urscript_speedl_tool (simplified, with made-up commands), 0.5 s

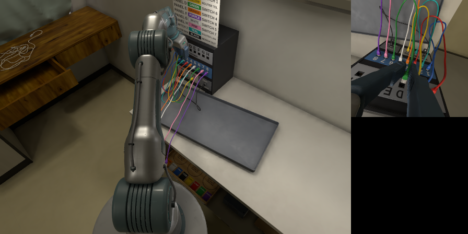R -24 690 972, 26 94 24, -71 2 70, 10. Base. Camera 1681, -7 77 64, 100 9 0

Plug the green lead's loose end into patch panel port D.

speedl(in_tool([-0.028, -0.001, 0.010, 0.00, 0.00, 0.00]), a=5)
rq_move(255)
set_base([0.000, 0.000, 0.000])
